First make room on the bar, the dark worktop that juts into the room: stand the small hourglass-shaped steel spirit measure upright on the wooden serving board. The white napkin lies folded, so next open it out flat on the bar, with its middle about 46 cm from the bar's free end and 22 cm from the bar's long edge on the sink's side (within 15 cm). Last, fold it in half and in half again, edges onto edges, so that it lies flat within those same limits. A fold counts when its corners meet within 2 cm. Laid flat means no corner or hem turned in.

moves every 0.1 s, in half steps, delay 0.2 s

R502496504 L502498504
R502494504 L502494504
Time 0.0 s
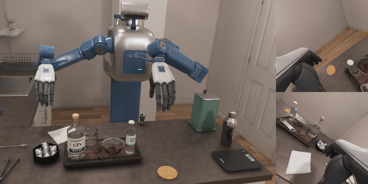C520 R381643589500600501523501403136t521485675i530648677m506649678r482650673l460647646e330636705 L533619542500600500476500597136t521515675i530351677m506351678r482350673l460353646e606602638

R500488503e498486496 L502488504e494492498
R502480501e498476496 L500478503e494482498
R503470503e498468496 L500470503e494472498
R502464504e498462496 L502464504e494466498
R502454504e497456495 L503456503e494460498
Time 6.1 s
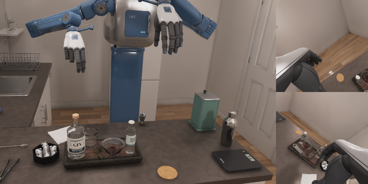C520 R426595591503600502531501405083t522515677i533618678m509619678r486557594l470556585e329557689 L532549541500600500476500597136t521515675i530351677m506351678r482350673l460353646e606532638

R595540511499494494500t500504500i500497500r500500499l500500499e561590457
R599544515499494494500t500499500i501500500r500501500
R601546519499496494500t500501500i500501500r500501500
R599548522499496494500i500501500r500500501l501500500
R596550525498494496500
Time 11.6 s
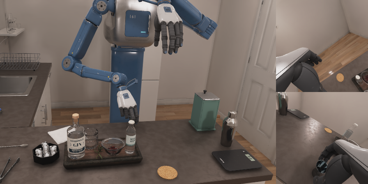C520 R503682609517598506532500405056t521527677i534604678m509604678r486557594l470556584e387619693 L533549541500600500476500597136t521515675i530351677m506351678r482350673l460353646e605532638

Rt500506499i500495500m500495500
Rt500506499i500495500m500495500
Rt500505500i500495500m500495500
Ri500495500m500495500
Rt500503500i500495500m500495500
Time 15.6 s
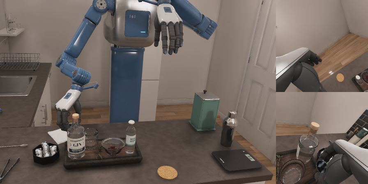C520 R425663538514599491440501420033t522539677i534593678m509593678r485561579l469559572e383610671 L533549541500600500476500597136t521515675i530351677m506351678r482350673l460353646e606532638

R515532497
R509520502
hold
R502498504
hold
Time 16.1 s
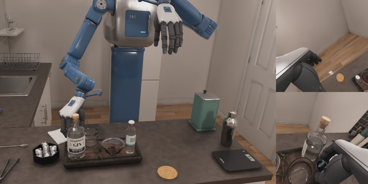C520 R429671535513599490440500420033t522539677i534593678m509593678r485561579l469559572e389612669 L532549541500600500476500597136t521515675i530351677m506351678r482350673l460353646e606532638

hold
R502496501
R502498501
R500500503
R500502503
R500504503
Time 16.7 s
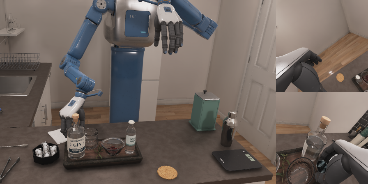C520 R429671535513599490440500420033t522539677i534593678m509593678r485561579l469559572e389613669 L532549541500600500476500597136t521515675i530351677m506351678r482350673l460353646e606532638

R503504503
R502496504
hold
hold
hold
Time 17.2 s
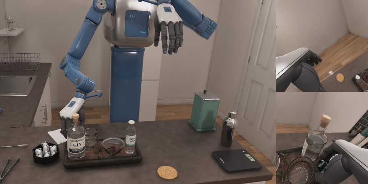C520 R429672535513599490440500420032t522539677i533592678m509593678r485561579l469559572e390613669 L532549542500600500477500597136t521515675i530351677m506351678r482350673l460353646e606532638

hold
hold
Rt500508498i500496499m500496499
Rt500502500i500499500m500499500
Rt500499500i500501500m500501500
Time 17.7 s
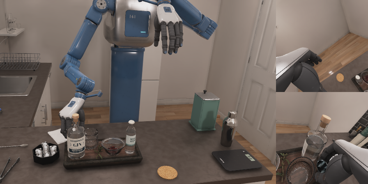C520 R429672535513599490440500420032t522539677i533592678m509593678r485561579l469559572e390613669 L532549541500600500476500597136t521515675i530351677m506351678r482350673l460353646e606532638

hold
Rt500499500i500501500m500501500
Ri500501500m500501500
Rt500497500i500504500m500504500
Rt500493500i500507500m500507500r500498503l500499502
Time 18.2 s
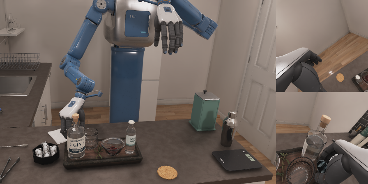C520 R429672535513599490440500420036t521537677i534594678m509594678r485561579l469559572e390613669 L532549541500600500476500597136t521515675i530351677m506351678r482350673l460353646e606532638

Rt500491500i500510500m500510500r500497509l500499505
Rr500499507l501498505
Rt500497500r500499504l502496505
Rr500500503l501497505
Rl501498504
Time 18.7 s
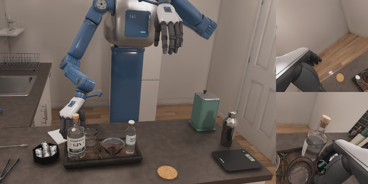C520 R429672535513599490440500420054t521528677i534604678m509604678r485558587l469558577e390613669 L532549541500600500476500597136t521515675i530351677m506351678r482350673l460353646e606532638

Rr500500503
Rr500500503l501500502
Rr500500503l501500502
Rr500500503l500501502
Rr500499502
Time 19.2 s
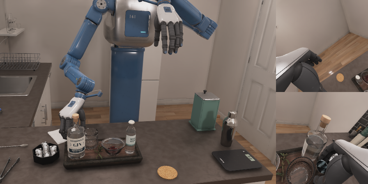C520 R429672535513599490440500420056t521527677i534605678m509605678r486558591l470555583e390613669 L532549541500600500476500597136t521515675i530351677m506351678r482350673l460353646e606532638

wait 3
R503496503
hold
hold
R502492504
R499470507
R492446509
R478434518
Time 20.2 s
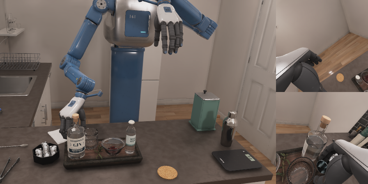C520 R429671535513599490440500420056t521527677i534605678m509605678r486557594l469555584e390613669 L532549541500600500476500597136t521515675i530351677m506351678r482350673l460353646e606532638

R460436532
R442448548500494500500
R429462561502488501500e418468543
R442482558502478501500
R466498547500468503500
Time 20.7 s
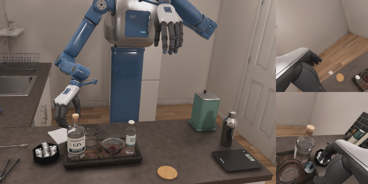C520 R419656543513599489442499419056t521527677i534605678m509605678r486557594l469555584e379610675 L533549541500600500477500597136t521515675i530351677m506351678r482350673l460353646e606532638

R485510537500464503500
R494514529500462503500
R498514527499462504500
R498516527499464504500
R497516529499464502500
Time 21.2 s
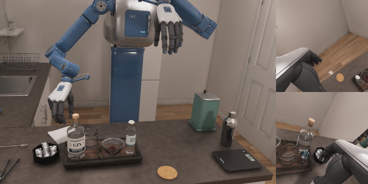C520 R412657554512599493469497405056t521527677i534605678m509605678r486557594l469555584e360600686 L532549541500600500476500597136t521515675i530351677m506351678r482350673l460353646e606532638

R496516530499464502500
R497514529497462503500
R500516528499462504500
R498516527500464503500
R498516527499464502500
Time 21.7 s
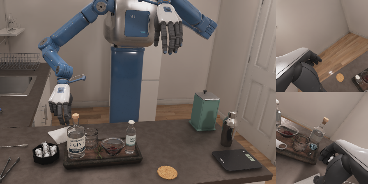C520 R412663561510599496504496400056t521527677i534605678m509605678r486557594l469555584e348589689 L532549542500600500477500597136t521515675i530351677m506351678r482350673l460353646e606532638

R498514527499462502500
R500514528500462503500
R498514527500464503500
R497516529499464502500
R497516529499464502500
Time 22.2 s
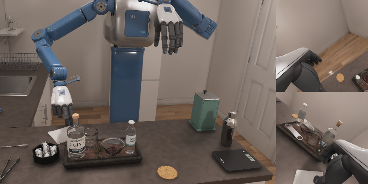C520 R411668567506600499537497407056t521527677i534605678m509605678r486557594l469555584e339575685 L532549541500600500476500597136t521515675i530351677m506351678r482350673l460353646e606532638

R498516527499464504500
R498516527499464504500
R498516527500464503500
R498514527500464503500
R500518528500464503500
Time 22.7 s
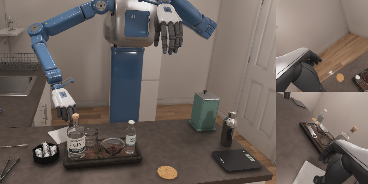C520 R410673574503600500566498425056t521527677i534605678m509605678r486557594l469555584e335565680 L532549541500600500476500597136t521515675i530351677m506351678r482350673l460353646e606532638

R500526526500464503500
R501534521500464503500
R501542514500466503500
R499550507500470500500
R502550504500476500500
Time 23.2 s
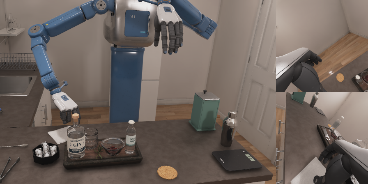C520 R409680580500600500588500452056t521527677i534605678m509605678r486557594l469555584e337567678 L532549541500600500476500597136t521515675i530351677m506351678r482350673l460353646e606532638

R502544504500480500500
R503526503
R502506501499496502500
R500496503
hold
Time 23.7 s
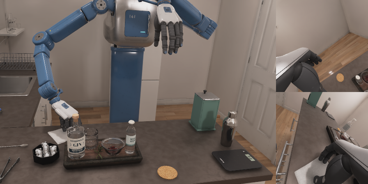C520 R409691580501600500595499468056t521527677i534605678m509605678r486557594l469555584e344578676 L532549541500600500476500597136t521515675i530351677m506351678r482350673l460353646e606532638

hold
hold
Lm500501500
Li498500500m500521499r500512502l500502501
Li495500500m501566478r500553494l502528509
Li493500499m502577450r502588457l508572497
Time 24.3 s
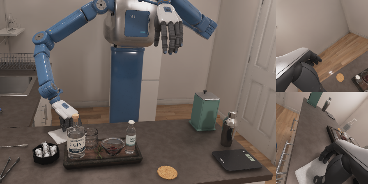C520 R409691580500600500595500468056t521527677i534605678m509605678r486557594l469555584e344578676 L532549541500600500476500597136t521515675i530351677m506351678r482350673l460353646e606532638

Li494500499m503558433r503574428l510587459
Lm502523451r502535437l506557434
Lr501506468l502519447
Lm500501494r501501493l500500475
Lr501500497l501500493
